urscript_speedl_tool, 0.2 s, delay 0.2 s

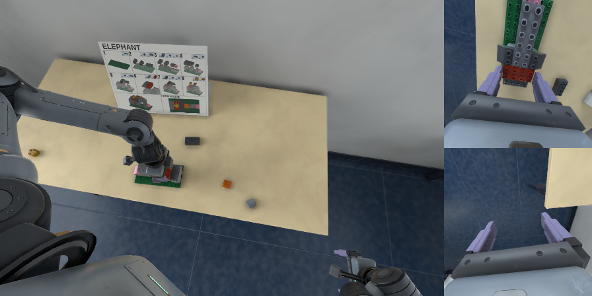R 366 726 -119, 0 100 0, 7 0 100, 94. L -213 767 211, 0 100 0, 10 0 99, 65. Base. Camera 864, 0 93 36, 100 0 0

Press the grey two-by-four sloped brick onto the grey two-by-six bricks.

speedl(in_tool([0.000, 0.000, 0.000, 0.00, 0.00, 0.00]), a=5) # right
rq_move(0) # right
speedl(in_tool([0.018, 0.045, -0.058, 0.00, 0.00, 0.00]), a=5) # left
rq_move(79) # left
set_base([0.000, 0.000, 0.00])
